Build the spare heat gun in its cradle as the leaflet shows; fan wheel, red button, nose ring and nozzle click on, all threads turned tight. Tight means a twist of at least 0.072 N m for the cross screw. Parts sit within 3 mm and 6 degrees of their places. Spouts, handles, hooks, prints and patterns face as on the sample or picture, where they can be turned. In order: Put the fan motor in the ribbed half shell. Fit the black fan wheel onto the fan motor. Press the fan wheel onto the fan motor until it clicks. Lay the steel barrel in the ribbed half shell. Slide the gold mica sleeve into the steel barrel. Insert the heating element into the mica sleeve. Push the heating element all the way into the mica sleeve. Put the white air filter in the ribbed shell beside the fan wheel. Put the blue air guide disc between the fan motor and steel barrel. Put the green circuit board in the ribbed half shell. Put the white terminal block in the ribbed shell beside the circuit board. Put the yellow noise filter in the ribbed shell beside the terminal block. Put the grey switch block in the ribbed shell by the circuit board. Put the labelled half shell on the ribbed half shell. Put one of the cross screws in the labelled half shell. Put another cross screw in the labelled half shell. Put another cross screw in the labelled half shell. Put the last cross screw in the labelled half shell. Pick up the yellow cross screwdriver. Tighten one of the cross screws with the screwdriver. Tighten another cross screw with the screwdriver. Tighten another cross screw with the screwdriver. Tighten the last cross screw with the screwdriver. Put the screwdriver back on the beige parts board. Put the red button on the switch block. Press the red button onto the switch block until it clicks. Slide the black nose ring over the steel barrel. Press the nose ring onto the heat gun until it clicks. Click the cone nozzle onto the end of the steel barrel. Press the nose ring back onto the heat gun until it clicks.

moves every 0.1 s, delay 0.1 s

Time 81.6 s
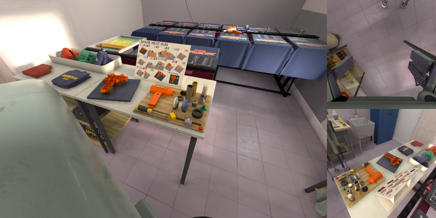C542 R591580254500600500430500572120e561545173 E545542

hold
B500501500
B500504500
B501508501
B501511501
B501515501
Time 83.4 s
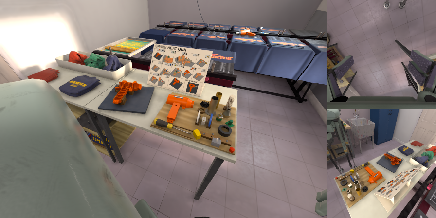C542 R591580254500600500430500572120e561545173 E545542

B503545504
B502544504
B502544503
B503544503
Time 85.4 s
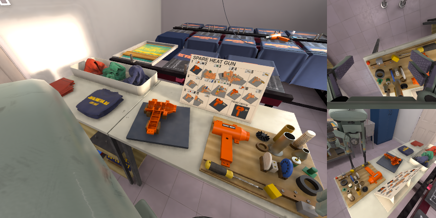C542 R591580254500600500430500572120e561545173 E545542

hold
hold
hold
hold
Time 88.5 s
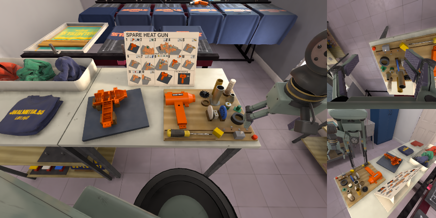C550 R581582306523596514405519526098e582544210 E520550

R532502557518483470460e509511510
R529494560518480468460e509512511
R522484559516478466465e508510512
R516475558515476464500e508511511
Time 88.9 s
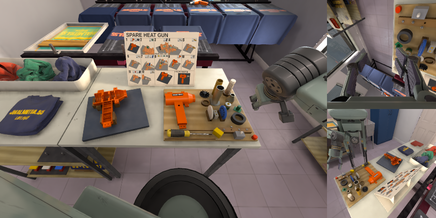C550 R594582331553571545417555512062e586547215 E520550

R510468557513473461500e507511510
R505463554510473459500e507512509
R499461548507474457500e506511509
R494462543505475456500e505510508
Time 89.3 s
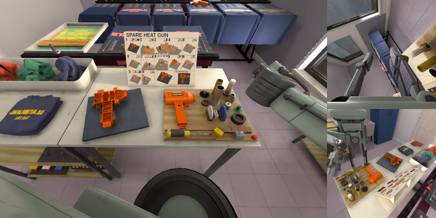C550 R598568355559528576459591499040e589551221 E520550

R489465538502476453500e505509507
R486470533500479452500e505509507
R484477528498481451500e504508507
R482485524496482450500e504509506
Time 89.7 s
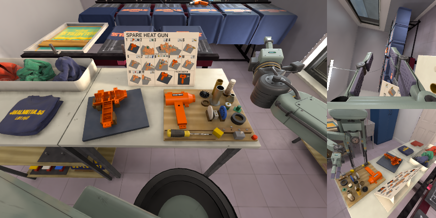C550 R594554371536493593528596497040e591554225 E520550

R481492521495483449500e504509507
R482499517494485450500
R482507515493485450500
R483514512493485451500
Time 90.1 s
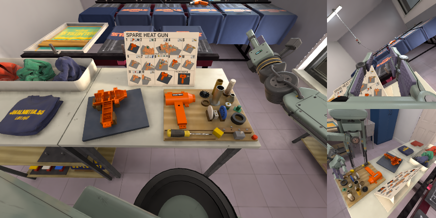C550 R585551379503486599586551504040e592556228 E520550

R486521509492485451500
R489525507491485452500
R491529504490484452500
R493532501488483453500e503507517
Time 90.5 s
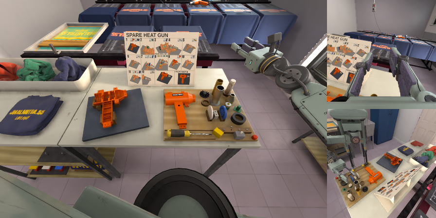C550 R579561383477507597595482524040e595567233 E520550

R496534496487482454500e501492516
R498535492486480455500e499481515
R500536489484479455500e498475519
R502534486482478457500e495466518
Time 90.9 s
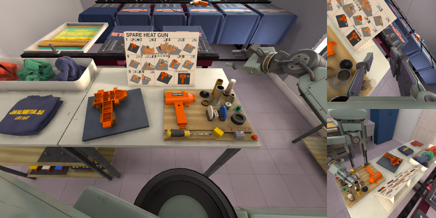C550 R578576381469546583553435555040e596566240 E520550

R504528481480477459500e492459519
R505522477478477460500e489458520
R506516473476477460500e488463522
R506512472476478463500e492481525
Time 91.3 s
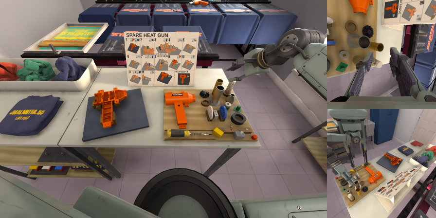C550 R580587373485583555488444582040e593551248 E520550

R505510474478481468500e496494524
R504511477480484473500e497497521
R502514482484488480500e499503517
R501517487488491485500e500506514
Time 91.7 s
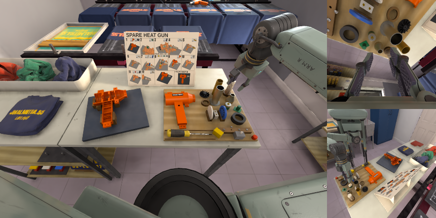C550 R582591363512595529450481585040e591546257 E520550

R501521492493495491500e501506507
R500521496496498496500
R499516499
R499510500
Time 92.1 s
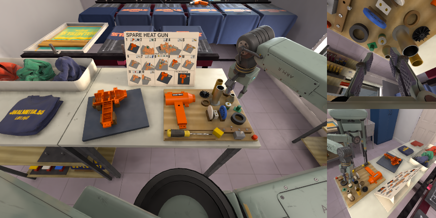C550 R582600359525595518441500581040e591548260 E520550

R499505500
hold
R500500500
hold
R500501500
R500505500
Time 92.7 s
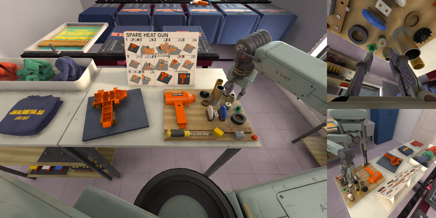C550 R582602359525595518441500581040e592549261 E520550

R499510500
R499517501
R499524501501499500500
R499527500
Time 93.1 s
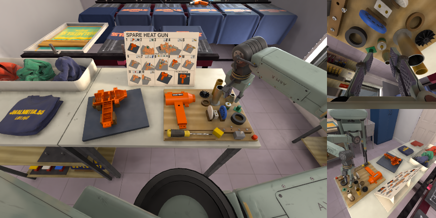C550 R582607359525595518441500581040e592551261 E520550

R500527500
R500524500
R499520500
R500513500
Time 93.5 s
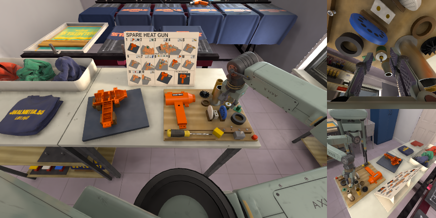C550 R582619359525595519441499581040e594557261 E520550

R500507500
R500503500
hold
hold
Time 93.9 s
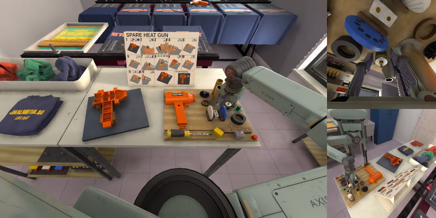C550 R582622359525595519441499581040e594558261 E520550

R500500500500500500486
hold
hold
hold
hold
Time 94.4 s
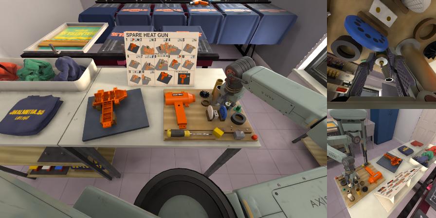C550 R582622359525595519441499581029e594558261 E520550

hold
R500497500
R500493500
R500485500
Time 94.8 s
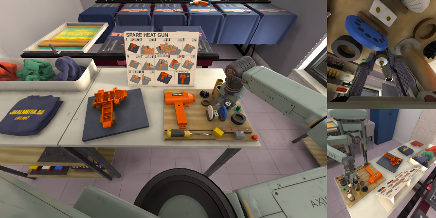C550 R582621359525595519441499581029e594558261 E520550

R500479500
R500472500
R500468500
R496465500498500500500
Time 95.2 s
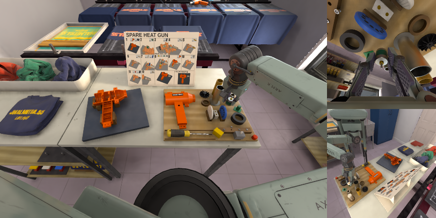C550 R582611359525595519441499580029e593554260 E520550

R491465499497499502500
R482469499495498504500
R473475498492498507500
R461482497488497509500
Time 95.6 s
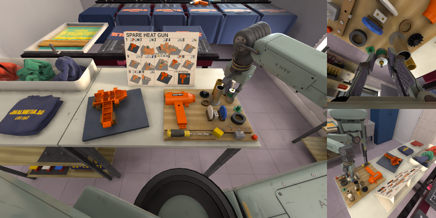C550 R576597359520597514439501579029e590547263 E520550

R450488496485495512500
R441494496482494514500
R435498496480494516500
R433501496479494517500
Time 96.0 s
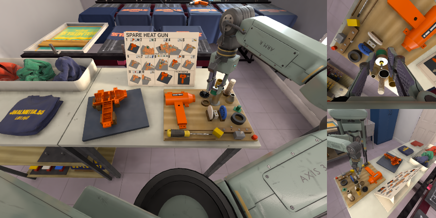C550 R553593357501600491433507573029e586545276 E520550

R432501495479493517500
R433500495480493517500e478513544
R432500495479494517500e473507542
R432499495479494517500e471512542
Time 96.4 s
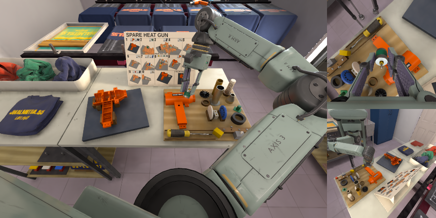C550 R524592355479589460423510563029e577550296 E520550

R432499495480494517500e471522541
R435501496480494516500e469528539
R436502496480494516500
R443505496483495514500
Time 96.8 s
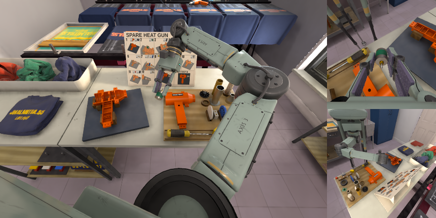C550 R495592353465566433415508552029e564558314 E520550

R449508496485496513500
R457513497487497511500e474530519
R464517498489497510500e476527515
R472522498491498508500e480525511
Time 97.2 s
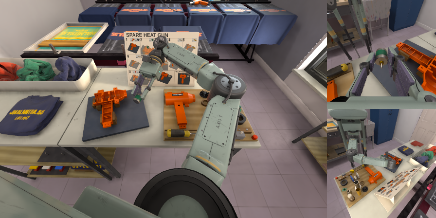C550 R473597351460542418411503545029e551572326 E520550

R479525499494498505500
R486527499496499504500
R492528499
R497525500499500501500
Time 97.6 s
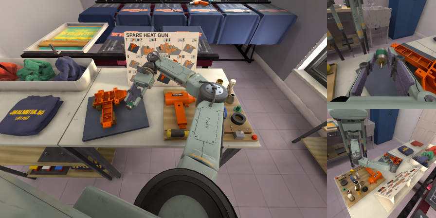C550 R465608351460531414409500542029e543583330 E520550

R499520500
R500514500
R501508500
R501503500
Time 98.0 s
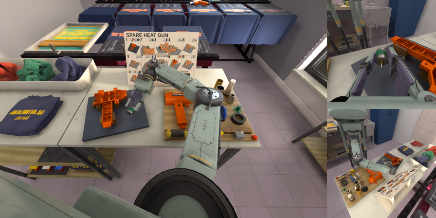C550 R464616351460531414409500542029e541588330 E520550

R500501500
hold
hold
R500504500
R500508499
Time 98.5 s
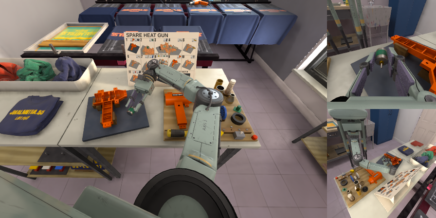C550 R464616351460531414409500542029e541589330 E520550

R500511499
R500512499500500499500
R499511500
R499508500e500500499
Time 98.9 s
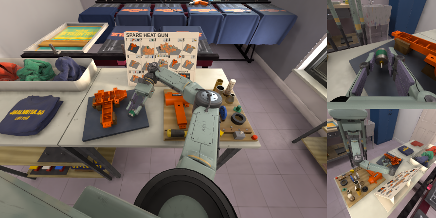C550 R464622350460531414409501542029e541591330 E520550

R500505500
R500503500
hold
hold
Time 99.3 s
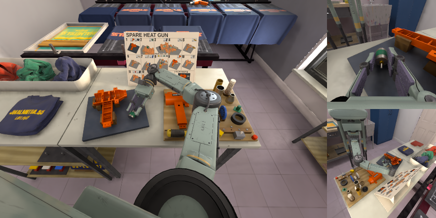C550 R464623350460531414409501542029e541591330 E520550

R500500500500501500521
hold
hold
hold
hold
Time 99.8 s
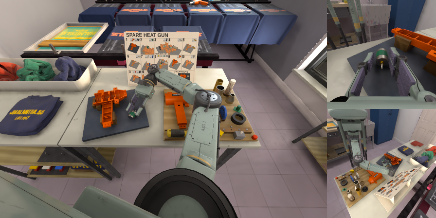C550 R464623350459531414410501543040e541592330 E520550

hold
hold
hold
R500497500
R500492500
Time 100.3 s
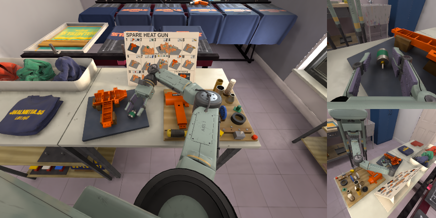C550 R464623350459531414410501543050e541592330 E520550

R500484500
R500477500
R500471500
R500469500501500498506e503480501
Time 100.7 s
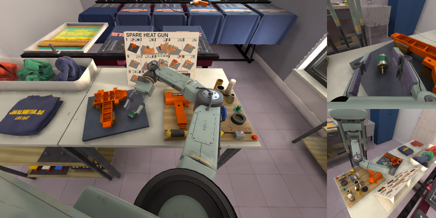C550 R464618350459531414410501543050e542589330 E520550

R499474498504501486500e501466502
R498481495506504473500e500455501
R497488494510510465500e503445496
R498495495513516462500e505440490
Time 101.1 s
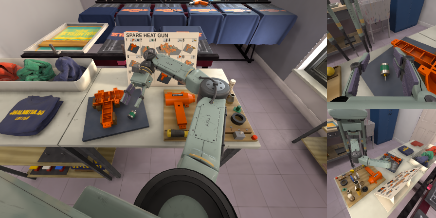C550 R464606349465544417413517546056e543576330 E520550

R498499496516522464500
R499501496518527468500e512448480
R499503497519531471500e517470481
R499504498520534474500e519488485
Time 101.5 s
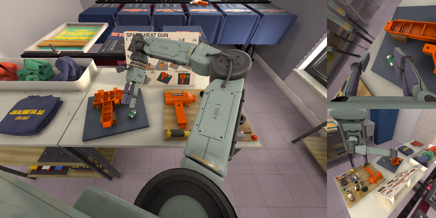C550 R463605347475576440449542575056e546550324 E520550

R498504498520535476500e516498490
R499504498520535478500e508502496
R499506499520535481500e501504501
R500509500519532483500e493500504
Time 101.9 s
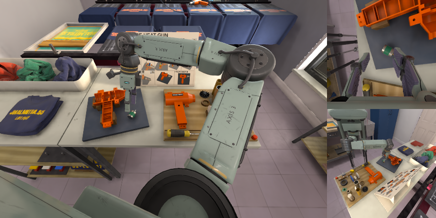C550 R462607346487597478508523597056e552547320 E520550

R500513500513521489500e492506507
R499515500506510495500e495508506
R500511500502504498500e498505503
Re500502501
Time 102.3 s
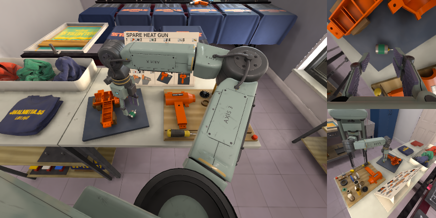C550 R462612346500600500542500591056e549550322 E520550

hold
hold
R499507500
R498513500499500501500
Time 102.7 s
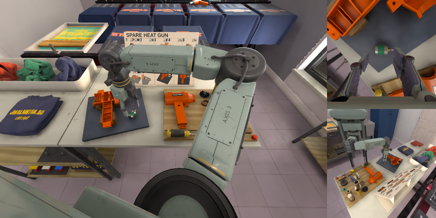C550 R462613346501600500543499590056e549550322 E520550

R498516501
R499515501
R500510500
R500505500
